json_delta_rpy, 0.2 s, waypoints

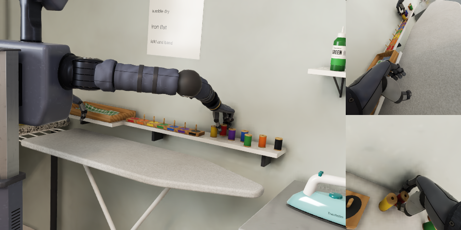R 636 -556 1018, 25 -11 -96, 88 -38 27, 24, tips 15 26 124, 23 65 125, 6 66 125, -10 40 57, -21 40 52. L 508 133 982, 5 -7 -100, -49 87 -9, 44, tips 15 -17 124, 21 -77 125, 4 -76 126, -13 -78 122, -28 -79 109. Base. Camera -1102 -988 1403, 92 35 -19, 37 -93 7

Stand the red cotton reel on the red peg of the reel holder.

{"right": {"position": {"x": 0.1, "y": 0.0, "z": 17.7}, "grip": 0.10, "thumb": {"thumb_x": 1.0, "thumb_y": 13.6, "thumb_z": -3.5}, "index": {"index_x": -0.9, "index_y": -6.3, "index_z": -1.6}, "middle": {"middle_x": 0.6, "middle_y": -6.3, "middle_z": -2.2}, "ring": {"ring_x": -0.4, "ring_y": 1.3, "ring_z": -1.0}, "little": {"little_x": 0.1, "little_y": 0.8, "little_z": -0.9}}, "left": {"position": {"x": -0.2, "y": 0.2, "z": 0.1}, "grip": 0.47, "thumb": {"thumb_x": 0.2, "thumb_y": -0.1, "thumb_z": 0.0}, "index": {"index_x": -0.1, "index_y": 0.5, "index_z": 0.0}, "middle": {"middle_x": 0.0, "middle_y": 0.2, "middle_z": 0.0}, "ring": {"ring_x": 0.0, "ring_y": -0.1, "ring_z": 0.0}, "little": {"little_x": 0.0, "little_y": 0.3, "little_z": 0.0}}}
